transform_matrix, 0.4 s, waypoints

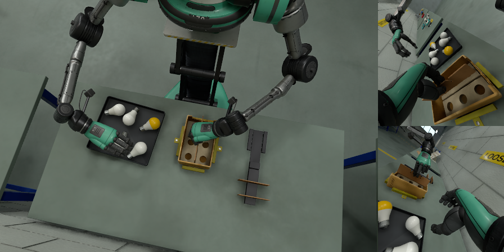R 492 -203 1030, 10 36 -93, 24 89 37, 64, tips 15 7 125, 21 86 126, 4 87 125, -12 87 122, -28 89 109. L 404 67 964, 21 -5 -98, -1 100 -5, 0, tips 15 -40 124, 24 -53 126, 6 -54 125, -11 -43 56, -22 -42 51. Base. Camera 651 85 1941, -28 -6 -96, -20 98 -1
right matrix: -0.965 0.243 0.101 0.492 0.263 0.895 0.361 -0.203 -0.003 0.374 -0.927 1.030; gripper: 0.064; thumb: 0.015 0.007 0.125; index: 0.021 0.086 0.126; middle: 0.004 0.087 0.125; ring: -0.012 0.087 0.122; little: -0.028 0.089 0.109
left matrix: -0.978 -0.011 0.207 0.404 -0.022 0.998 -0.051 0.067 -0.206 -0.054 -0.977 0.964; gripper: 0.000; thumb: 0.015 -0.040 0.124; index: 0.024 -0.053 0.126; middle: 0.006 -0.054 0.125; ring: -0.011 -0.043 0.056; little: -0.022 -0.042 0.051
base: 0.000 0.000 0.000

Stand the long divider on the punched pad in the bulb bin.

right matrix: -0.965 0.242 0.102 0.492 0.263 0.895 0.361 -0.204 -0.003 0.375 -0.927 1.030; thumb: 0.015 0.007 0.124; little: -0.028 0.090 0.109
left matrix: -0.978 -0.011 0.208 0.406 -0.022 0.998 -0.050 0.068 -0.207 -0.054 -0.977 0.954; thumb: 0.016 -0.051 0.120; index: 0.022 -0.047 0.123; middle: 0.005 -0.048 0.122; ring: -0.011 -0.044 0.055
